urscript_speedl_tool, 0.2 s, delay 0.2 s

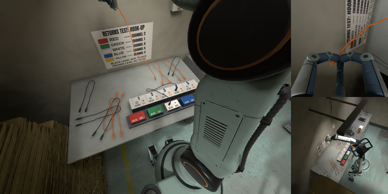R -167 130 576, -30 62 73, -34 64 -69, 0, tips 0 -8 133, 8 5 131, -5 5 133. Base. Camera 1503, 0 85 53, 100 0 0

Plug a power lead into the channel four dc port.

speedl(in_tool([-0.098, -0.143, -0.107, 0.36, -0.21, 0.01]), a=5)
rq_move(255)
set_thumb([0.000, 0.000, 0.000])
set_index([0.000, 0.000, 0.000])
set_middle([0.000, 0.000, 0.000])
set_base([0.000, 0.000, 0.00])
